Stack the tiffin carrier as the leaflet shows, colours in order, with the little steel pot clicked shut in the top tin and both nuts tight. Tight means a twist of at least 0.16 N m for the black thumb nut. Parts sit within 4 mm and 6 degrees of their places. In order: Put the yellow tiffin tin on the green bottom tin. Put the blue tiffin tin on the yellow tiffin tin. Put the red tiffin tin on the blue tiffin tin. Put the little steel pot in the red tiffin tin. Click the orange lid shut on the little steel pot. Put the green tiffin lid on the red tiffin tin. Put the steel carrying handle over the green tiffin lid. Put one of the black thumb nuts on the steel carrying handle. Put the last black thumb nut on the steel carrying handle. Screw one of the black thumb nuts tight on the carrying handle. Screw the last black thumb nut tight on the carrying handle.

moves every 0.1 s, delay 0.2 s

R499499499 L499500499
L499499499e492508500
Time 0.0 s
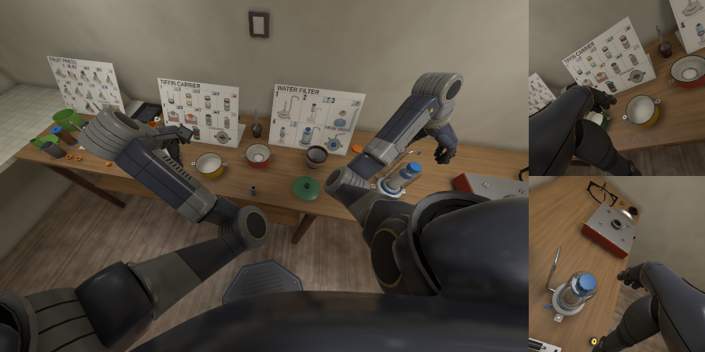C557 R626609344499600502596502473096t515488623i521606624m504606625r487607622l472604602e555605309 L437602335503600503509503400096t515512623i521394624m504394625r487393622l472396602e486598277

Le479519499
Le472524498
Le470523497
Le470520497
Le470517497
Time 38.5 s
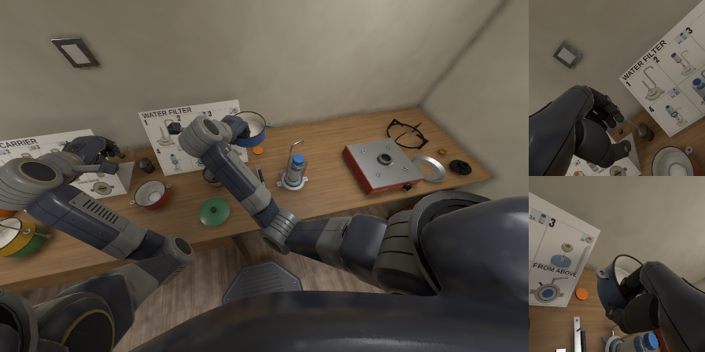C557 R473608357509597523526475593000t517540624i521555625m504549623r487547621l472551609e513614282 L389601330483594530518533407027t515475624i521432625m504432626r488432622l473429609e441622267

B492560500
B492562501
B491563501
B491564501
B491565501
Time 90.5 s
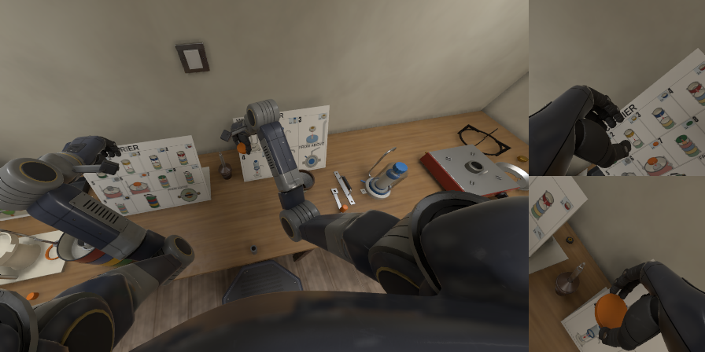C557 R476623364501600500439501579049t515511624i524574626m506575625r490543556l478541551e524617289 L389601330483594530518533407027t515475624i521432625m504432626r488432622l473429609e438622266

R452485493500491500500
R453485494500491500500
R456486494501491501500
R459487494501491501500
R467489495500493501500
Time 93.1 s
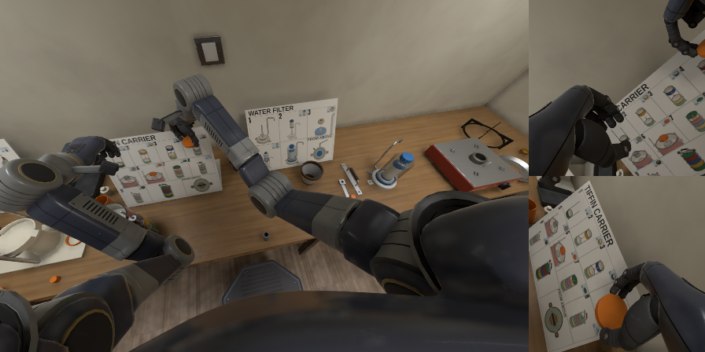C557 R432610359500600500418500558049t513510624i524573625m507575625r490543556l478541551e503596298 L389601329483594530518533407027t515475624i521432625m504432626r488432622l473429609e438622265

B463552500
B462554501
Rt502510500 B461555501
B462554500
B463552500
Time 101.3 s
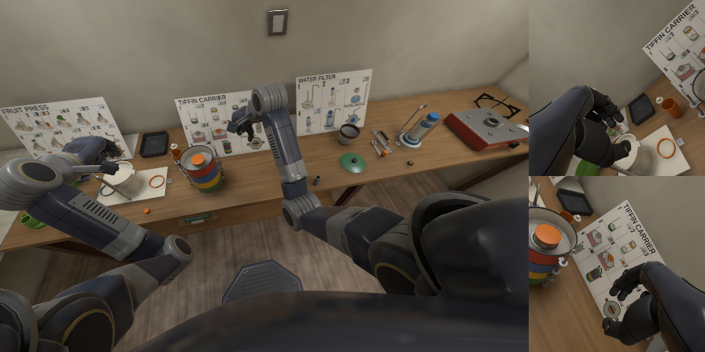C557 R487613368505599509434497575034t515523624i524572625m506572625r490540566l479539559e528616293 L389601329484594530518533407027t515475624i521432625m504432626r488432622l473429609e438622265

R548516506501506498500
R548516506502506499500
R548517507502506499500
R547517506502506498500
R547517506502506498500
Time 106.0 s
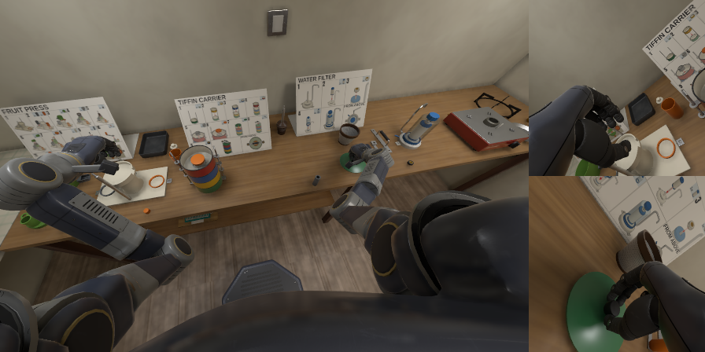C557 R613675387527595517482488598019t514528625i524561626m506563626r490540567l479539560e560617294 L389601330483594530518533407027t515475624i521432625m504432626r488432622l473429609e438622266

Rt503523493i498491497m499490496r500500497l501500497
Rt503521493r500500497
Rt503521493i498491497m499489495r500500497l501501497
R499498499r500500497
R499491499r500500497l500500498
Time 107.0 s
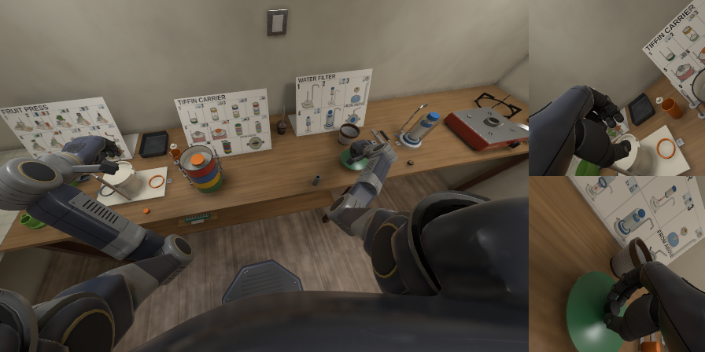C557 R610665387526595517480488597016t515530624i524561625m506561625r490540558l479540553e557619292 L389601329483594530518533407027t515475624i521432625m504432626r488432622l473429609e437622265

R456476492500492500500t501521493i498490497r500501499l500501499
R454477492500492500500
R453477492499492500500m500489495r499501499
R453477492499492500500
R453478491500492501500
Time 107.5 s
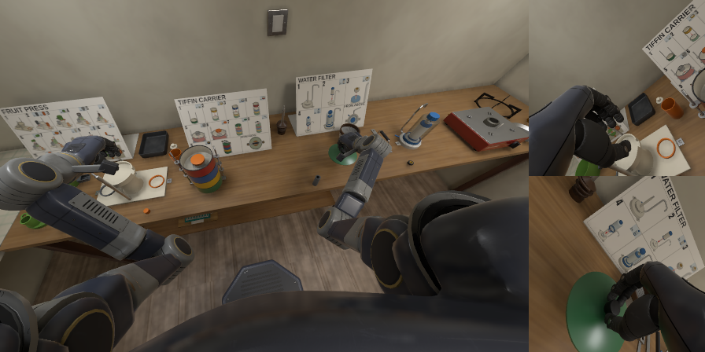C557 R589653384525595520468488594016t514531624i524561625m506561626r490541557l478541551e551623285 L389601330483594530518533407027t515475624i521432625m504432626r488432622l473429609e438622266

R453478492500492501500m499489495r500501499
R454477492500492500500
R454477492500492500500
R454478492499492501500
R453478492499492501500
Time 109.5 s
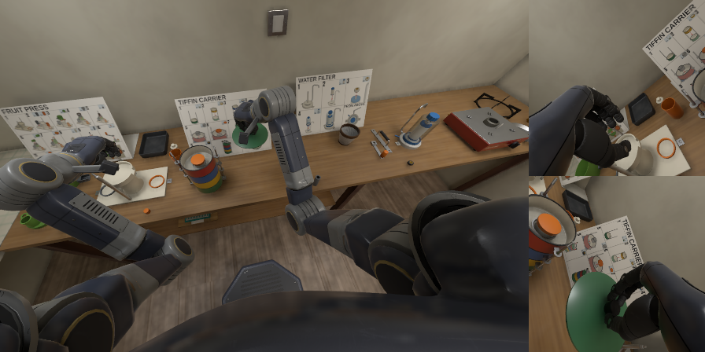C557 R483607368509595530420489558016t514531624i524561625m506561625r490543556l478542551e528616293 L389601329483594530518533407027t515475624i521432625m504432626r488432622l473429609e438622265

R450499491500492500500
R450503491500492501500
R451506491500492501500
R454508491501493501500e482491498
R458508492501493501500
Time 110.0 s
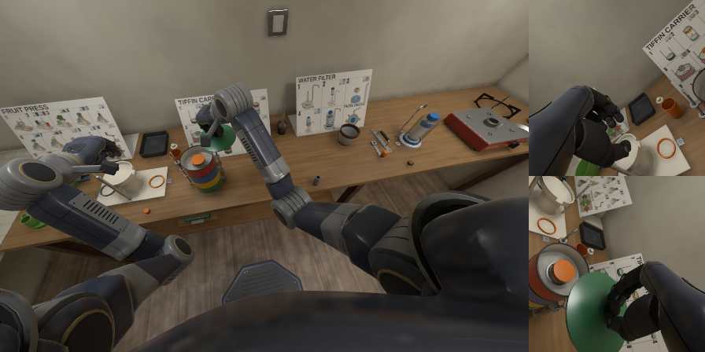C557 R451607363503595530411489544016t514531624i524561625m506561625r490543556l478542551e516609296 L389601329483594530518533407027t515475624i521432625m504432626r488432622l473429609e438622265

R465507493500494501500
R473506495500495501500t501520493r500501500
R482504496
R490501497501498501500
R496500498
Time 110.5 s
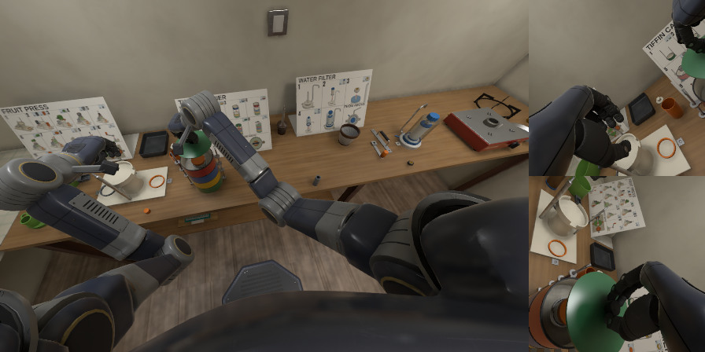C557 R433611360500595530407489535016t514531624i524561625m506561625r490543556l478542551e510605296 L389601329483594530518533407027t515475624i521432625m504432626r488432622l473429609e438622265

hold
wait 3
R502499499
R504499499
hold
hold
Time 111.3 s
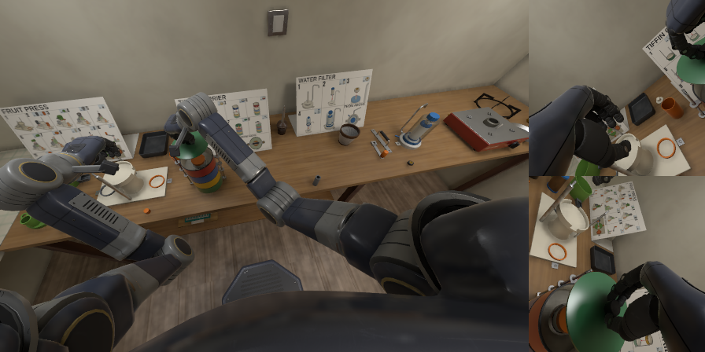C557 R431611360499595531406488533016t514531624i524561625m506561625r490543556l478542551e509604295 L389601329484594530518533407027t515475624i521432625m504432626r488432622l473429609e438622265

hold
R501508498498500500500
R502517498496500501500
R502525498
R502527499
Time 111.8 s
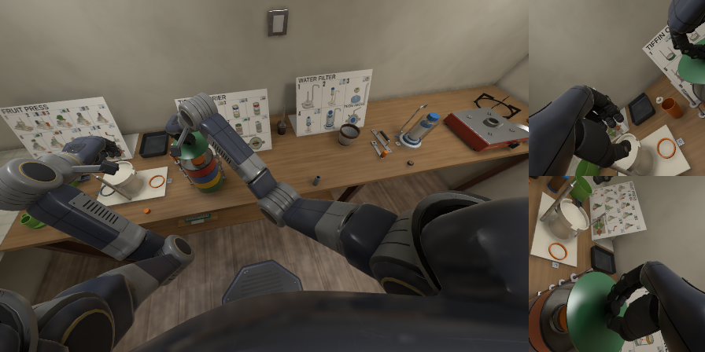C557 R432614359499596529406489533016t514531624i524561625m506561625r490543556l478542551e510605295 L389601329484594530518533407027t515475624i521432625m504432626r488432622l473429609e438622265

R502524499
R501517499
R501511499
R501508499t500515495i499492497m500492496
Rt500505499i500497499m500497499
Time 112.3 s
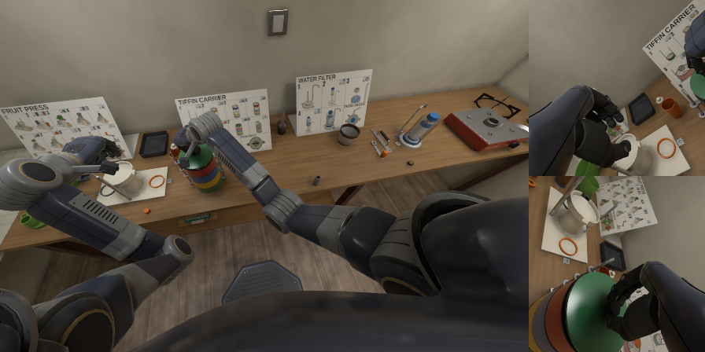C557 R432626359498596527407488534016t514531624i524561625m506561625r490543556l478542551e512609292 L389601329484594530518533407027t515475624i521432625m504432626r488432622l473429609e438622265

Rt500499500i500501500m500501500
R502499499t500498500i500503500m500502500
R502500499500499500500t500498500i499504500m500503500
Rt500497500i500504500m500504500
Rt501493500i500509500m500510500r500498504l500500503
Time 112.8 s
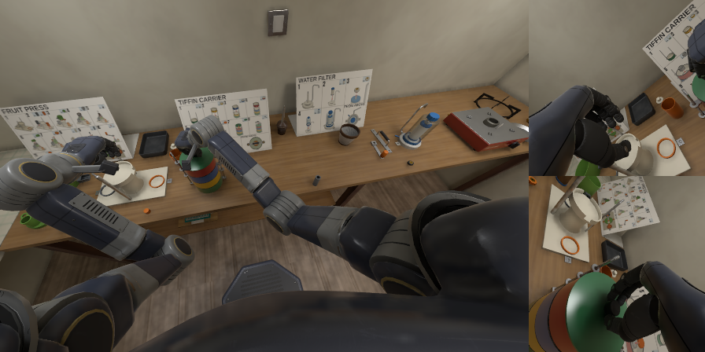C557 R432629359498596528407488534020t514528624i524562625m506563626r490543556l478542551e513610292 L389601329484594530518533407027t515475624i521432625m504432626r488432622l473429609e438622265

R501499499t501492500m500508500r500499503l500499503
Rt501493500r500498506l501498506
R501498499t501495500m500501500r500499504l500499503
R501491499r500500504l500500503
R502481499t501501500r500500502l500500502
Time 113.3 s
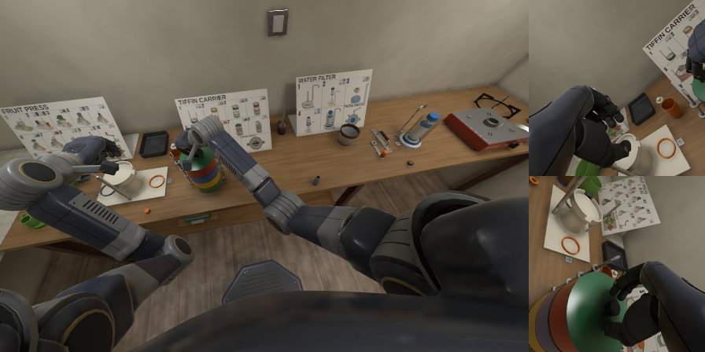C557 R432629359498596527406488533037t514521624i524572625m506573626r490542560l478540555e513610292 L389601329484594530518533407027t515475624i521432625m504432626r488432622l473429609e438622265

R504471499500502500500t500503500r500500502
R508466500501504501500r500500502
R521473501502508501500r500500502l501500501
R536484502502513502500r500499501
R544493503502517502500r500499501
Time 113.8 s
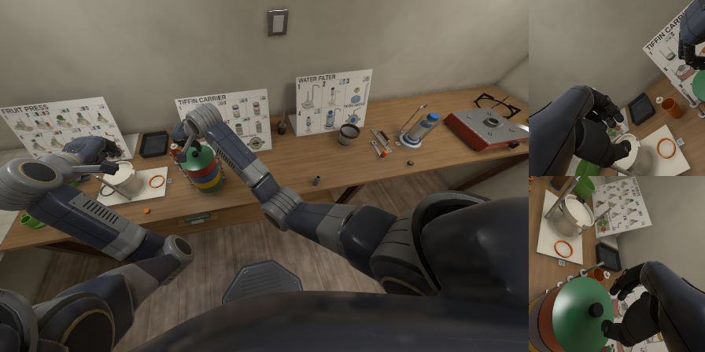C557 R433617359498596528407488536037t515520624i524572625m506573626r490541565l478540558e511607294 L389601329484594530518533407027t515475624i521432625m504432626r488432622l473429609e438622265

R546497503502518502500l500499501
R546498504502518502500
R546499504502518502500
R546499503502518502500
R547499504502519501500
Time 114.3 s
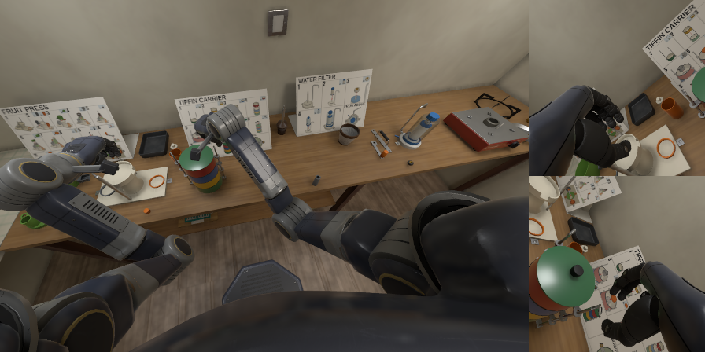C557 R456613361503595532423482561037t515521624i524572625m506573626r490540566l479539560e520615288 L389601330484594530518533407027t515475624i521432625m504432626r488432622l473429609e438622266

R547499504502519501500
R546499503502518502500
R546498504503518502500
R546498504502518502500
R546499503502518502500
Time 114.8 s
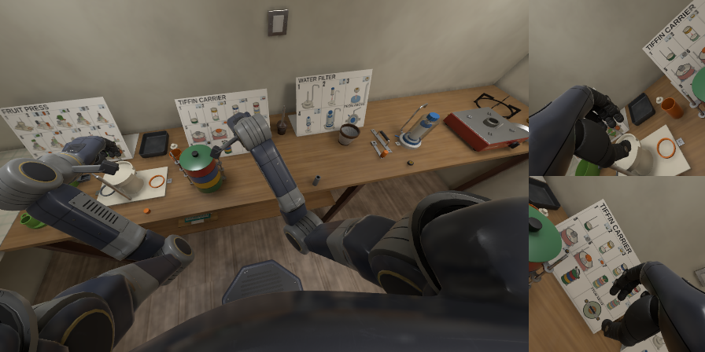C557 R484612364511594534453475585037t515521624i524572625m506573626r490540566l479539560e529622280 L389601330484594530518533407027t515475624i521432625m504432626r488432622l473429609e438622266

R546499504502518501500
R546498504502518501500
R545498504503518502500
R545499503503518502500
R546498504502518502500
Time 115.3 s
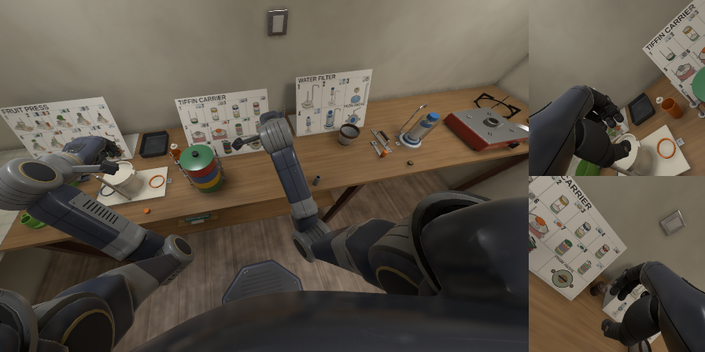C557 R510611366519593532486470594037t515521624i524572625m506573626r490540566l479539560e533625276 L389601330483594530518533407027t515475624i521432625m504432626r488432622l473429609e438622266

R546498504502518502500
R546498504502518502500
R545498504502518502500
R545498504503518502500e498498504
R546499504503518502500
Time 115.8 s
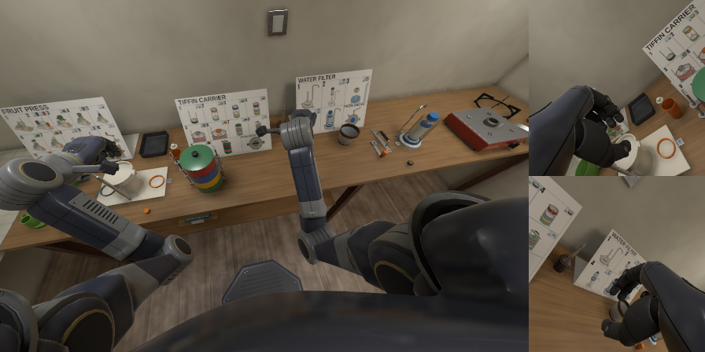C557 R533611369525592529517467593037t515521624i524572625m506573626r490540566l479539560e535625276 L389601330483594530518533407027t515475624i521432625m504432626r488432622l473429609e438622266

R545498503502518502500
R545498504502518502500
R546498504502518502500
R546498504503518502500
R545498504503518501500
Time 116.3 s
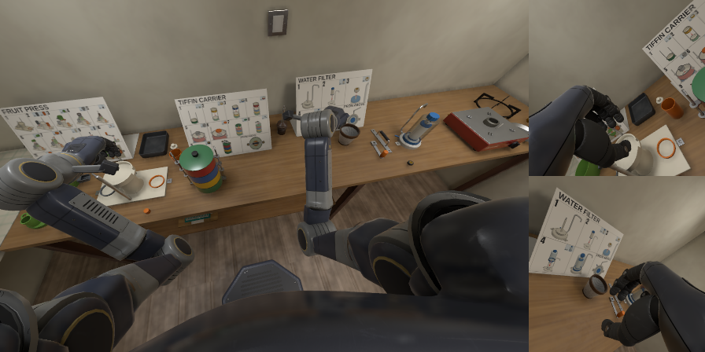C557 R558610371530593523549464580037t515521624i524572625m506573626r490540566l479539560e535624280 L389601330483594530518533407027t515475624i521432625m504432626r488432622l473429609e438622266

R545498504502518501500
R546498504502518502500
R546498504503518502500
R545498504503518502500
R543498503502517502500
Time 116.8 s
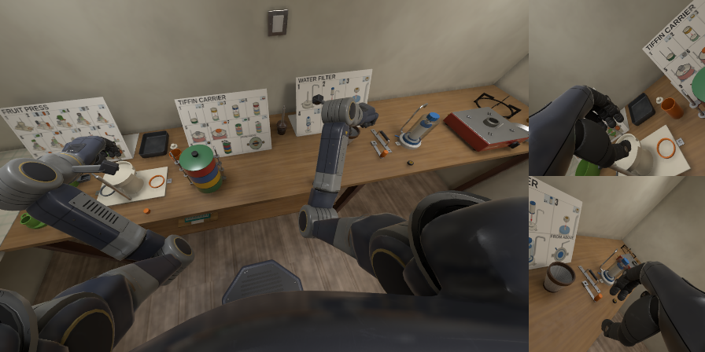C557 R584609373533593516575464556037t515521624i524572625m506573626r490540566l479539560e537620290 L389601330483594530518533407027t515475624i521432625m504432626r488432622l473429609e438622266

R540498503502516501500
R534498502502513501500
R526498501502510501500
R518498501502507500500
R511498500501505500500
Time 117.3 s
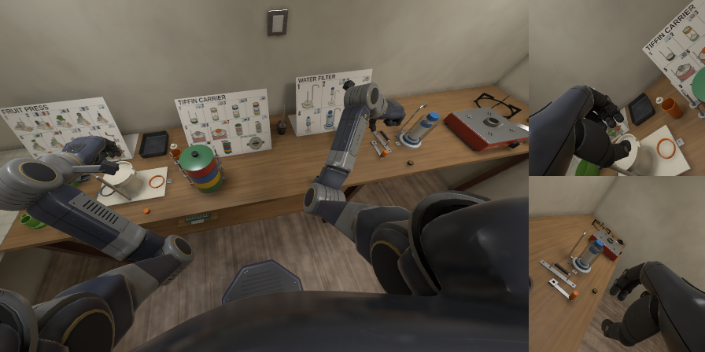C557 R608608375533594509590466527037t515521624i524572625m506573626r490540566l479539560e542611303 L389601329483594530518533407027t515475624i521432625m504432626r488432622l473429609e438622265

R505499499
hold
hold
hold
hold
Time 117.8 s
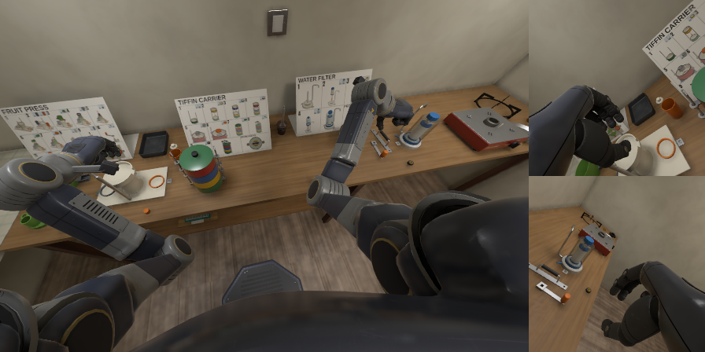C557 R613608376533594508592466521037t515521624i524572625m506573626r490540566l479539560e543610305 L389601329483594530518533407027t515475624i521432625m504432626r488432622l473429609e438622265

hold
R498499499
hold
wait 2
B502498500
B506491500
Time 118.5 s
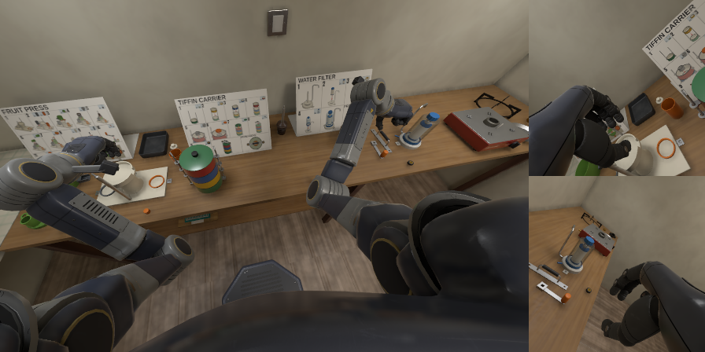C557 R612608376533594508591466521037t515521624i524572625m506573626r490540566l479539560e543610305 L389601329483594530518533407027t515475624i521432625m504432626r488432622l473429609e438622265

B513481500
B519471499
B525463499
B529457499
B533452498
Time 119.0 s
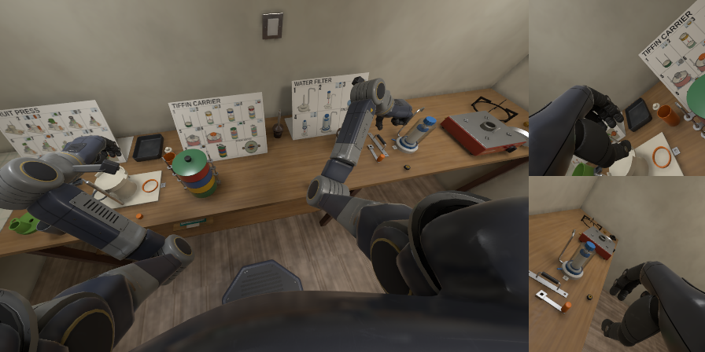C557 R613608377534594508591465521037t515521624i524572625m506573626r490540566l479539560e542610304 L389601330484594530518533407027t515475624i521432625m504432626r488432622l473429609e437622265

B535449498
B535448499
B534449499
B532452499
B529457499
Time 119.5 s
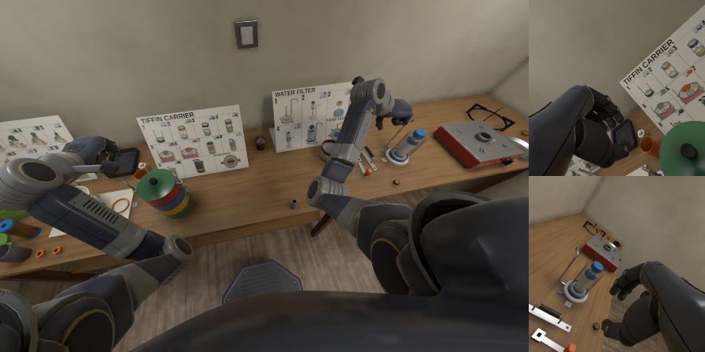C557 R612608376533594508591466521037t515521624i524572625m506573626r490540566l479539560e540610302 L389601329483594530518533407027t515475624i521432625m504432626r488432622l473429609e435622263

B525463499
B520471499
B513481499
B506491499
hold
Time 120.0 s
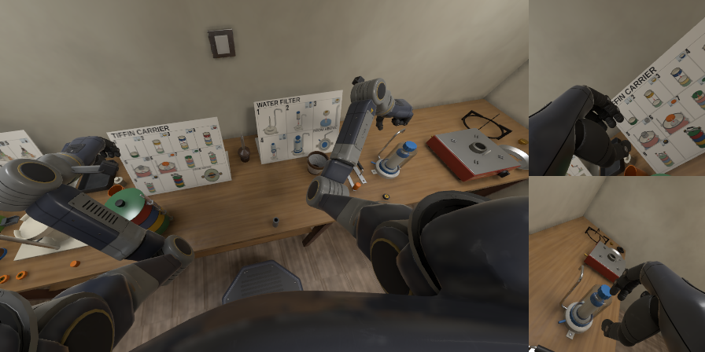C558 R612609375533594507592466521037t515521624i524572625m506573626r490540566l479539560e541610303 L388601329483594530518532407027t515475624i521432625m504432626r488432622l473429609e436622264

hold
hold
hold
hold
hold
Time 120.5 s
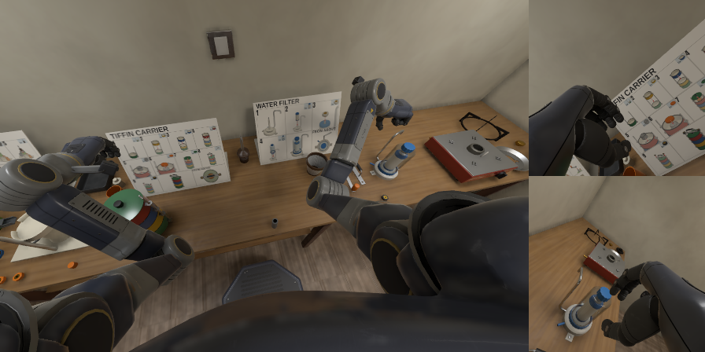C557 R612608376534594508591466521037t515521624i524572625m506573626r490540566l479539560e543610305 L389601330484594530518533407027t515475624i521432625m504432626r488432622l473429609e438622266

hold
hold
hold
R500500499
R500507500
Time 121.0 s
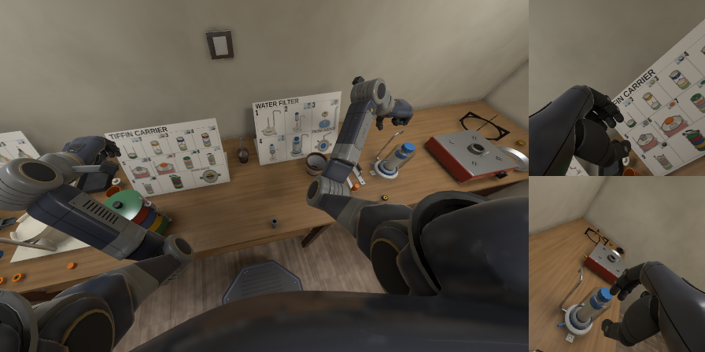C557 R612608376533594508592466521037t515521624i524572625m506573626r490540566l479539560e543610305 L389601329483594530518533407027t515475624i521432625m504432626r488432622l473429609e438622265

R500516499
R500527499
R500536500
R501543500
R501547500
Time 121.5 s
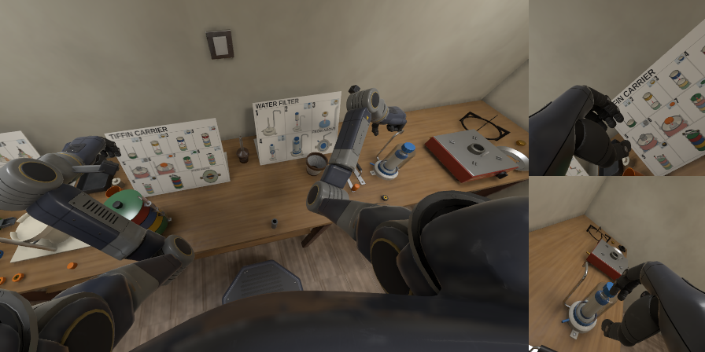C557 R612618376533594508591466521037t515521624i524572625m506573626r490540566l479539560e543613302 L389601329483594530518533407027t515475624i521432625m504432626r488432622l473429609e438622265

R500548500
R500547500
R500544500
R500540500
R500533500500499500500
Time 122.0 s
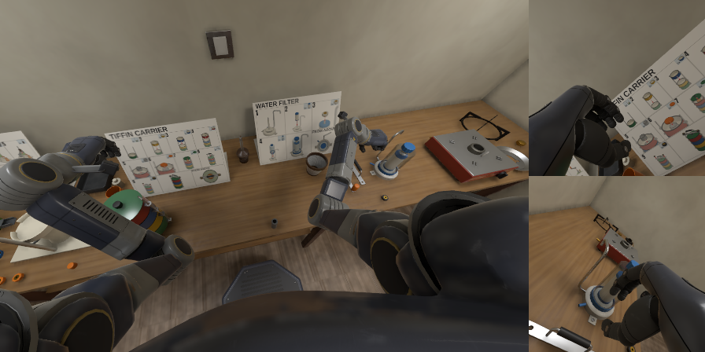C557 R612646377533594507592466521037t515521624i524572625m506573626r490540566l479539560e544619293 L389601329483594530518533407027t515475624i521432625m504432626r488432622l473429609e438622265

R500526499
R500517499
R500510499
R500504499
hold
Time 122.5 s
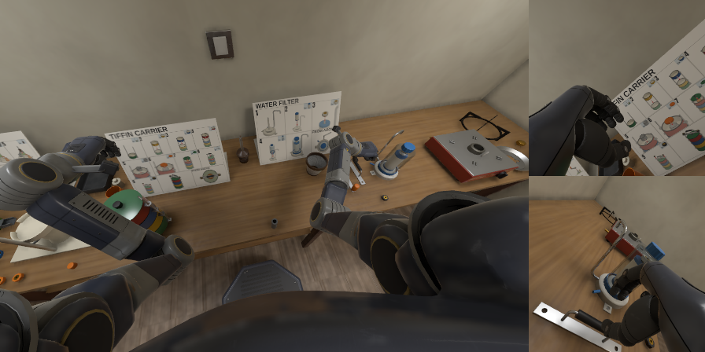C557 R613660377533594507591466522037t515521624i524572625m506573626r490540566l479539560e545620292 L389601329483594530518533407027t515475624i521432625m504432626r488432622l473429609e438622265

hold
hold
R500505499
R500511499
R500516500501500500500
R500519500
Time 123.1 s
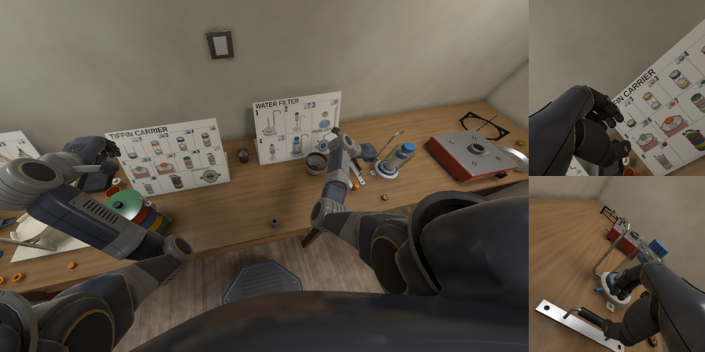C557 R613662377533594508591466522037t515521624i524572625m506573626r490540566l479539560e546620292 L389601330483594530518533407027t515475624i521432625m504432626r488432622l473429609e438622265

R500517500
R500513499
R500510499
R500507499t500504500i500496500m500495500
Ri500495500m500494500
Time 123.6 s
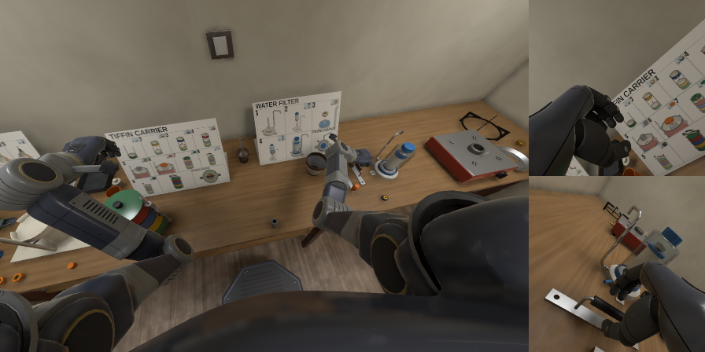C557 R613672377533594508591466522037t515521624i524572625m506573626r490540566l479539560e547619292 L389601329483594530518533407027t515475624i521432625m504432626r488432622l473429609e438622265

R499500499t500504500i500495500m500494500
Rt500504500i500495500m500494499
Ri500495500m500494500
Rt500504500i500495500m500495500
Rt500504500i500495500m500495500
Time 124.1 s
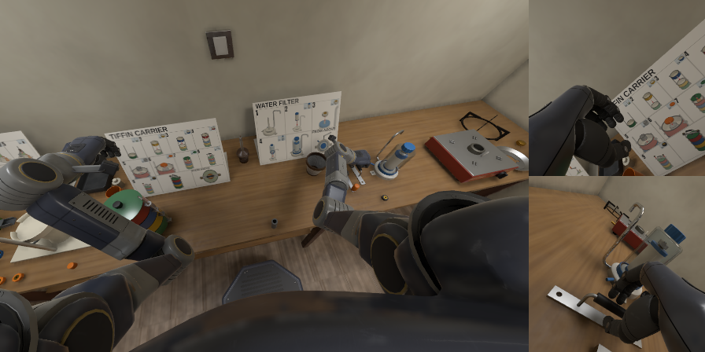C557 R613672378533594508591466522024t515526624i524565625m506564625r490540566l479539560e547619293 L389601329483594530518533407027t515475624i521432625m504432626r488432622l473429609e438622265

Rt500504500i500495500m500497500
Rt500504500i500495500m500500499
Rt500504500i500495500m500501500
Rt500501500i500499500m500499500
Rt500508498i499495498m500495499r500500499l500501499
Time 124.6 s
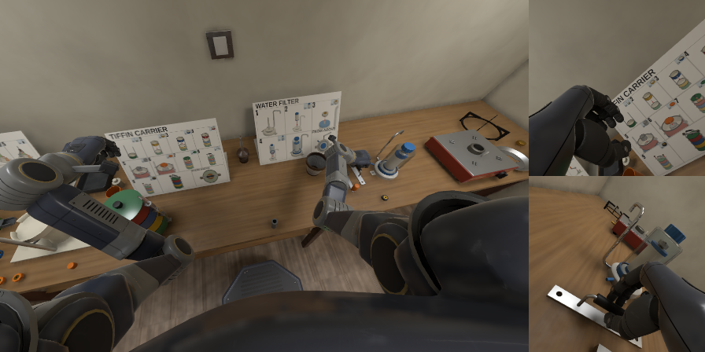C557 R613672378533594508591466522013t515531624i524559626m506560625r490540566l479539560e547619293 L389601329483594530518533407027t515475624i521432625m504432626r488432622l473429609e438622265

Rt501515495i498492497m499491497r500500497l501500497
Rt502519493i498490496m499490496l501500497
Rr500500497l501500497
R500497499t502519493i498489496m500490496r500500497l501500497
R500490499m500491496r500500497
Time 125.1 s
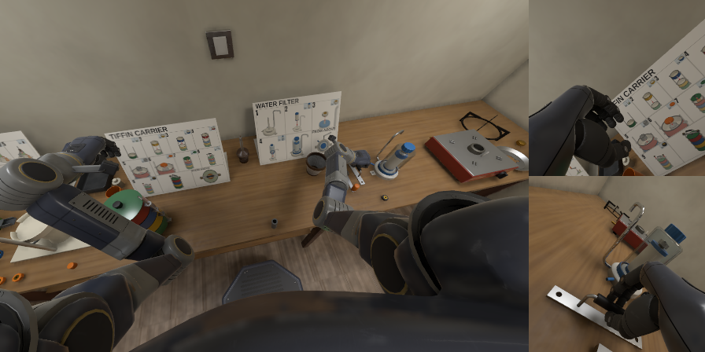C557 R612673378533594508591466522010t515533624i524557625m506558625r490540563l479539557e547619293 L389601329483594530518533407027t515475624i521432625m504432626r488432622l473429609e438622265

R499482498r500500497l500500498
R496474498500499501500
R490468499500497501500r500501497l500501498
R478466500500494500500
R468467499499491500500
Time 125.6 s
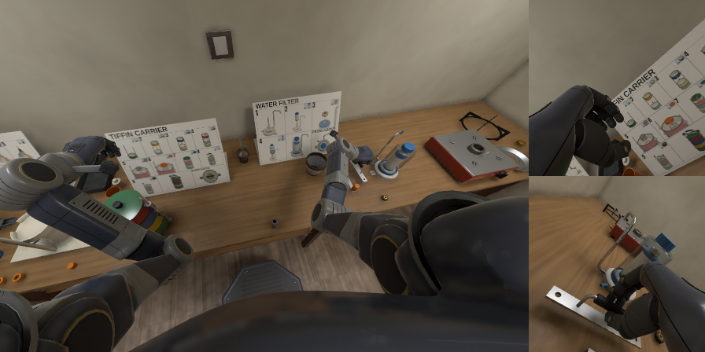C557 R611664377532594509591466523009t515533624i524557625m507558625r490540559l479539554e546620291 L389601329483594530518533407027t515475624i521432625m504432626r488432622l473429609e438622265

R462467499500488500500r499501499l500501499
R459469499500487500500
R458470499500488500500
R457471500500488500500r500501499l500501499
R456473500500487500500
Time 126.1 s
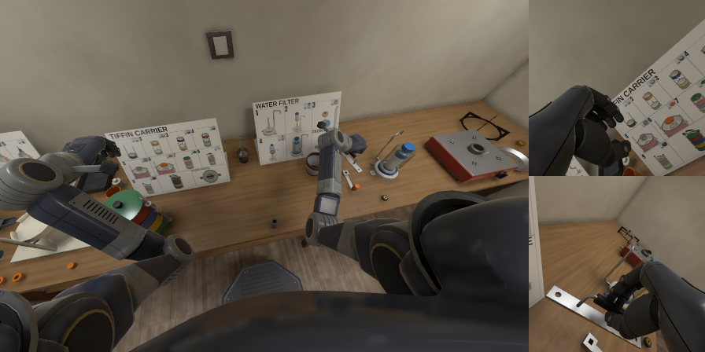C557 R592646378530594515585466541009t515533624i524557625m507558625r490541557l479541552e541624283 L389601329483594530518533407027t515475624i521432625m504432626r488432622l473429609e438622265

R455474500499487501500
R454476500499488501500r500502499
R453478500500488500500
R453481500500487500500
R453483500500487501500
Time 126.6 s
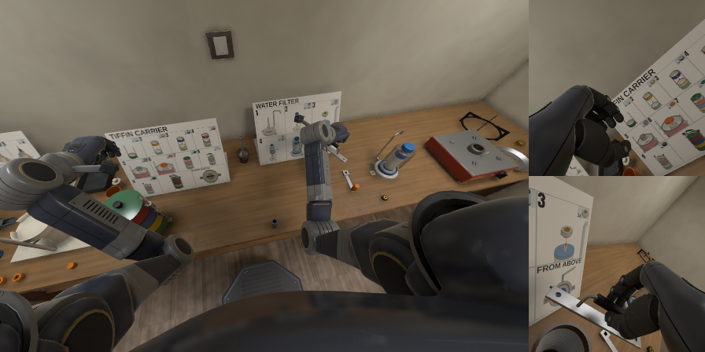C557 R566632379526594521573467560009t515533624i524557625m507558625r490543556l478542551e538625279 L389601330483594530518533407027t515475624i521432625m504432626r488432622l473429609e438622265

R451485500500488501500e488497501
R451487499500488500500
R451487500500488500500
R451488500500487501500
R450489500500487501500
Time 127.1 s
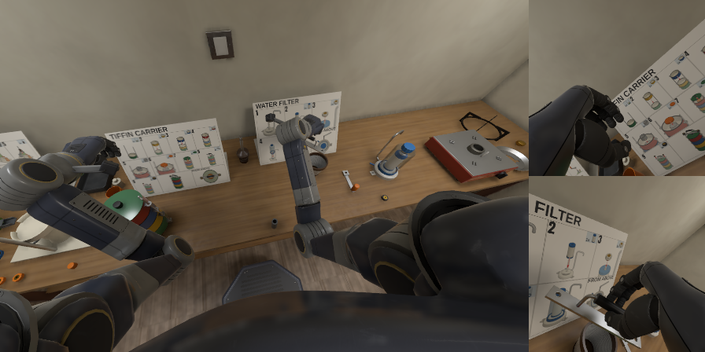C557 R536623379519594527554467577009t515533624i524557625m507558625r490543556l478542551e532624280 L389601330483594530518533407027t515475624i521432625m504432626r488432622l473429609e438622265

R450488500500488500500
R451488500500488500500
R451488500500487501500
R451488500500487501500
R451488499500488500500
